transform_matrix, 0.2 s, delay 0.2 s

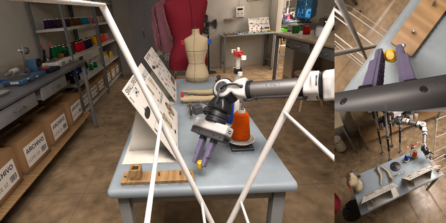R 937 -45 58, 53 30 -79, 50 -87 0, 19. Base. Camera 1159 506 467, -22 -90 -38, -96 27 -8
matrix: 0.685 0.497 0.533 0.937 0.393 -0.868 0.304 -0.045 0.614 0.001 -0.790 0.058; gripper: 0.019
base: 0.000 0.000 0.000

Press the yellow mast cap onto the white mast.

matrix: 0.736 0.377 0.562 0.956 0.298 -0.926 0.231 -0.078 0.608 -0.002 -0.794 0.149; gripper: 0.000
